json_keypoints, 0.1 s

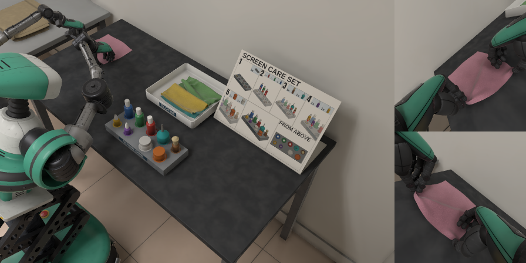R 667 223 15, 3 11 -99, 99 10 5, 31, tips 15 25 124, 21 70 124, 4 72 125, -13 68 122, -28 70 109. L 683 381 37, 1 -12 -99, -96 29 -5, 0, tips 14 -41 125, 23 -51 126, 3 -50 125, -13 -47 122, -27 -49 109. Base. Camera -169 -1016 1124, 52 41 -75, 63 -78 1
{"right": {"points": [662.6, 209.6, 134.4, 641.3, 220.3, 14.1, 692.0, 225.6, 16.4], "thumb": [15.1, 24.7, 123.6], "index": [21.1, 69.8, 124.5], "middle": [4.1, 71.5, 124.7], "ring": [-12.5, 67.9, 121.9], "little": [-27.7, 69.6, 108.9]}, "left": {"points": [681.8, 394.8, 156.6, 673.8, 383.8, 36.9, 692.9, 377.9, 37.9], "thumb": [14.1, -40.7, 124.9], "index": [22.7, -50.6, 125.8], "middle": [3.4, -50.1, 125.4], "ring": [-12.9, -46.5, 122.1], "little": [-27.2, -48.5, 109.5]}, "base": [0.0, 0.0, 0.000]}

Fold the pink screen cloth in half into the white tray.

{"right": {"points": [664.2, 209.6, 133.8, 644.7, 220.5, 13.5, 692.2, 225.4, 15.8], "thumb": [15.1, 27.1, 123.8], "index": [21.2, 69.3, 124.5], "middle": [4.0, 70.6, 124.4], "ring": [-12.5, 66.9, 121.9], "little": [-27.7, 68.5, 108.9]}, "left": {"points": [681.8, 394.8, 156.7, 673.6, 383.8, 37.0, 693.2, 377.8, 38.0], "thumb": [15.7, -53.7, 120.5], "index": [20.3, -42.3, 122.6], "middle": [3.9, -46.4, 123.6], "ring": [-12.8, -47.2, 122.1], "little": [-27.2, -49.4, 109.5]}, "base": [0.0, 0.1, 0.000]}
